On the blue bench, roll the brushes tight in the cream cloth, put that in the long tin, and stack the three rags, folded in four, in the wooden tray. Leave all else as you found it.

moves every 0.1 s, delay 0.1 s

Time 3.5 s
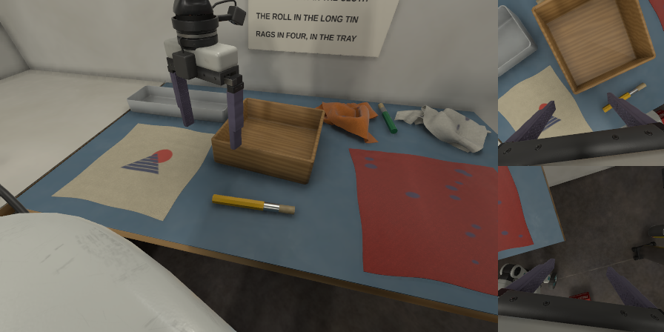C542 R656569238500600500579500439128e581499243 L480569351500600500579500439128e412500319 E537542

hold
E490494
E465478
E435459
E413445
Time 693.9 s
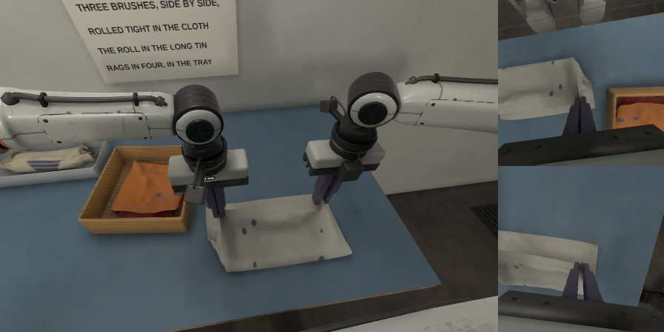C550 R541616320496600500599504512010e613540292 L483616312501600500401501487002e412536289 E490550

R499514509 L498514509501500499500
R499513509501500500500 L499513508
R499512508e495501504 L498513508
R499511507 L499512507501500499500
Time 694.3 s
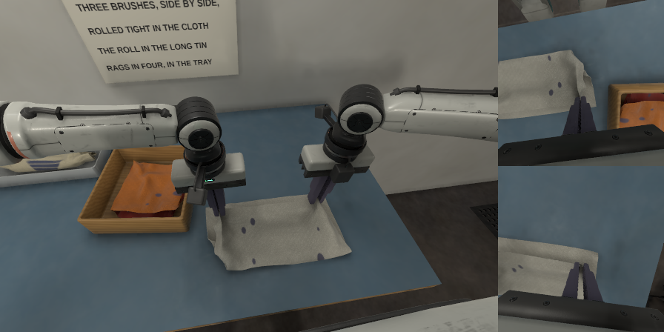C550 R541623324496600501599504513010e611543294 L482623316502600501401502487002e412541289 E490550

R499510507 L499511506
R499510505 L499510505
R499509504 L501509504e503502501
R499509503 L501508503e503501501
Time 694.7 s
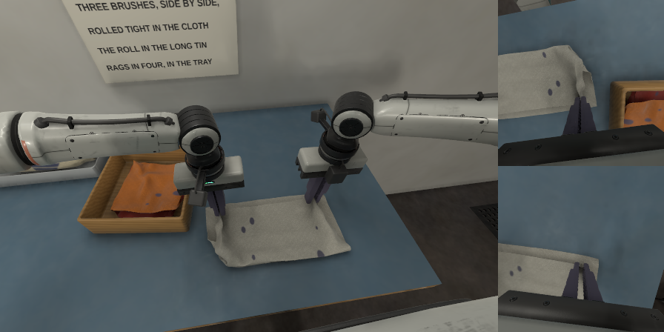C550 R540627327496600501599504512010e610544295 L482627319503600502401503487002e412543289 E490550

R499508502 L502507502
R499507501 L503507502
hold
R499501500
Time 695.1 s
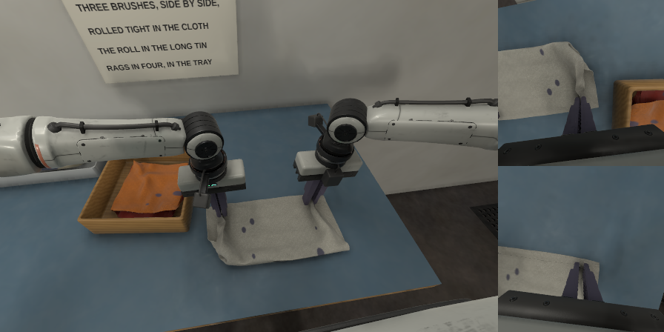C550 R540631328496600501599504512010e608545296 L483631320503600502401503487002e414544289 E490550

L500501500
R500501500
hold
hold
R500501500500500499500
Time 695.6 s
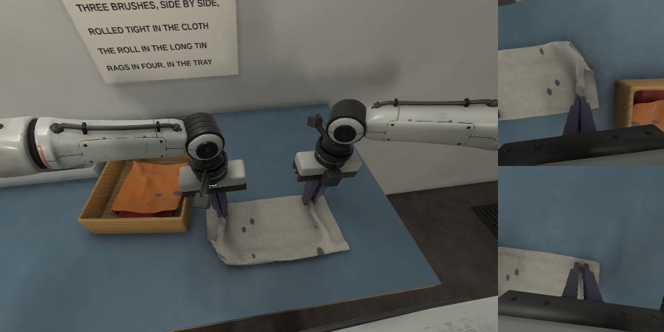C550 R540631328496600501599504512010e608545296 L483631320503600502401503487002e414545289 E490550

R500501500500500498506 L500501500499500501510
R502501501 L498501500499500502508
R504501501500500499514 L496501500500500501516
R505501501 L495501500
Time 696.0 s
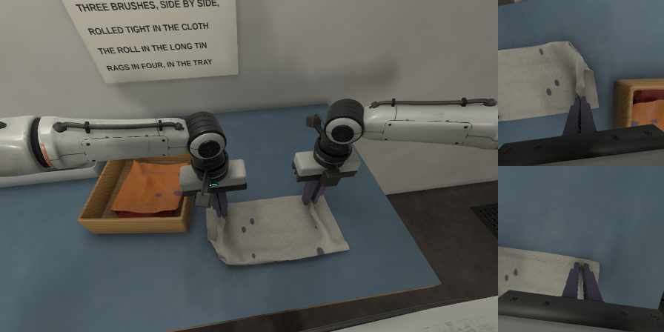C550 R540631328498600501599502513013e608545297 L482631320501600502401502487004e415545289 E490550

R504501500500500500508 L495501499500500500515
R505501500 L495501499
R505501501500500500507 L495501500500500500525
R505501501 L495501500
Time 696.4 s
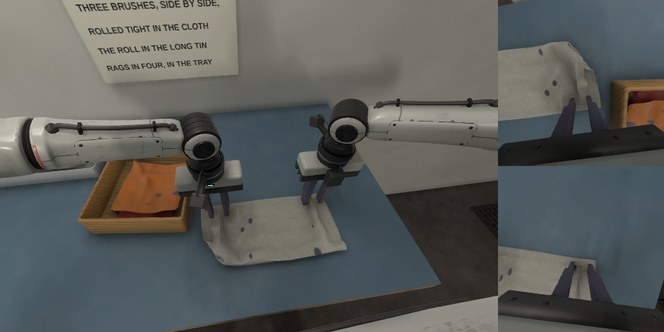C550 R542631328498600501599502513038e609545295 L480631320502600502401502487035e413544289 E490550

R505501501500500500507 L495502500500500500509
R505501501 L494502499
R504501501 L494502499
R503501500
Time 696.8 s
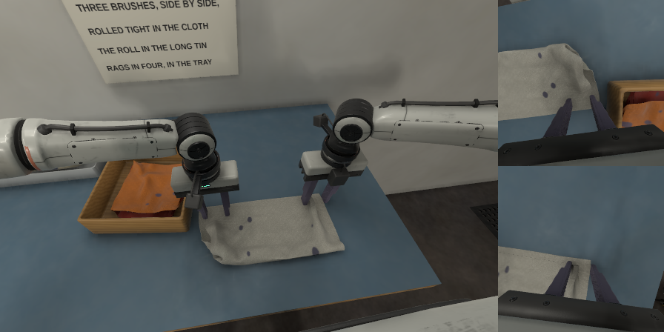C550 R544631329497600501599502513046e610545295 L478631319502600502401502487044e411544288 E490550

hold
hold
R500500501 L498501500
R501495501 L499495500
R500489500 L500489500
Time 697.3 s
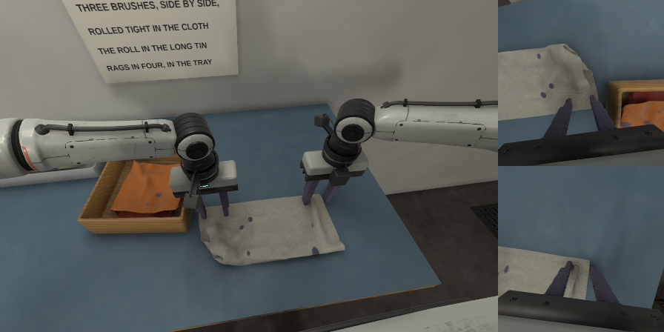C550 R544631329497600501599502513046e611545294 L478631319502600502401502487044e411544288 E490550

R500485500 L501485501
R500486500 L501486500
R500492500 L501492500
hold
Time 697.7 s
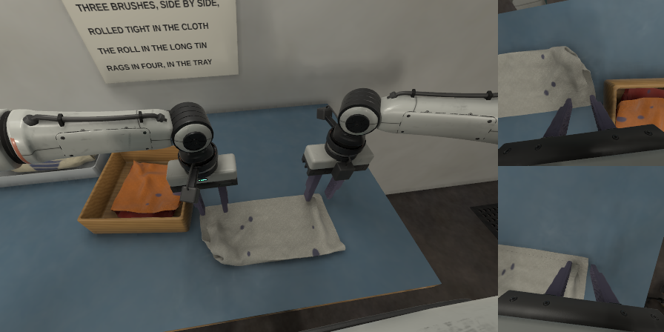C550 R545625329498600501599502513045e612543293 L478625319502600502401502487044e410541288 E490550

hold
hold
R500498486 L502499501498500500500
R500497472501500499500 L505498503497500500500
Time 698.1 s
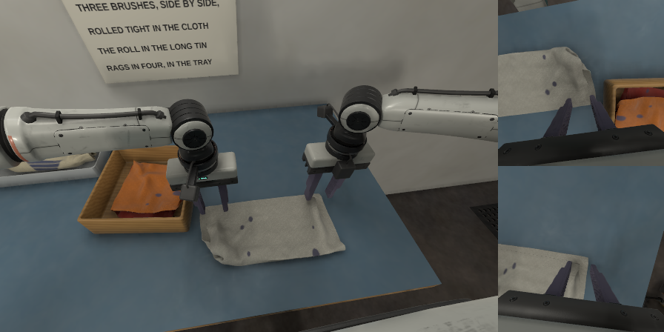C550 R545625328498600501599502513045e612543293 L478625319502600501401502487044e410541288 E490550

R500497468502500499500 L507498503497500500500
R499497469 L507499503496500500500
R496497471501500500500e504496496 L508499503496500500500
R494498474 L509499503497500500500
